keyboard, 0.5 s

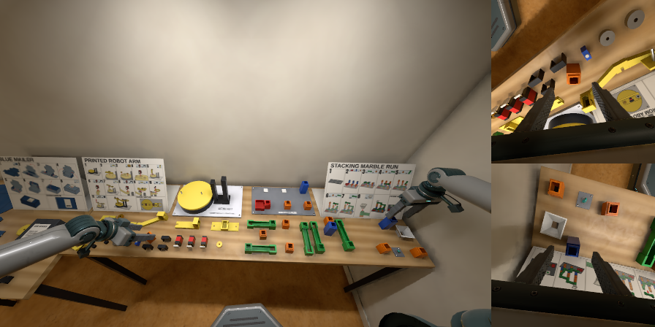R 703 691 383, 0 100 0, -100 0 -6, 78. L -453 732 321, 20 91 37, -87 0 49, 77. Base. Camera 814, 0 69 73, 100 0 0

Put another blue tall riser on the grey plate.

R> d1 f49 w3 x30
